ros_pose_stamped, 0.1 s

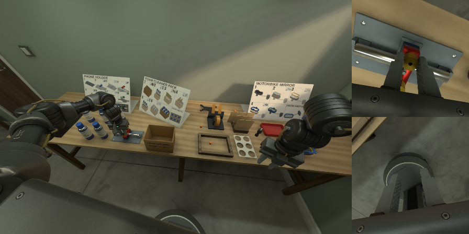R 419 -290 242, 0 0 -100, -34 -94 0, 31. L 511 482 70, 0 0 -100, -26 96 0, 21. Base. Camera 128 20 726, 68 17 -71, 24 -97 0
right_pose: {position: {x: 0.4192, y: -0.2901, z: 0.2415}, orientation: {x: 0.985, y: -0.172, z: 0.002, w: 0.002}}
right_gripper: {position: 0.0307}
left_pose: {position: {x: 0.5106, y: 0.4818, z: 0.0698}, orientation: {x: -0.133, y: 0.991, z: 0.002, w: 0.001}}
left_gripper: {position: 0.0206}
base: {forward: 0.0000, left: 0.0000, turn_left: 0.000}

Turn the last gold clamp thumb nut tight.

right_pose: {position: {x: 0.4194, y: -0.2900, z: 0.2415}, orientation: {x: 0.985, y: -0.172, z: 0.002, w: 0.002}}
left_pose: {position: {x: 0.5108, y: 0.4818, z: 0.0696}, orientation: {x: 0.122, y: 0.993, z: -0.002, w: -0.003}}
left_gripper: {position: 0.0000}
